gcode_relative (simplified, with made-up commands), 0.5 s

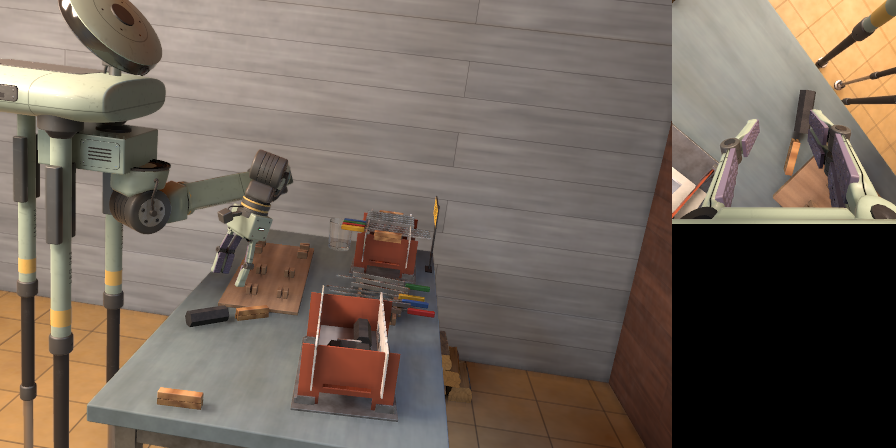R 485 -114 142, -23 -12 -96, -76 64 10, 62. Base. Camera 815 -1494 659, -8 96 -26, 99 11 11

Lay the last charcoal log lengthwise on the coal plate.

G91 G1 X-43.3 Y25.9 Z-58.3 A0.1 B3.7 C-7.6 S62.4
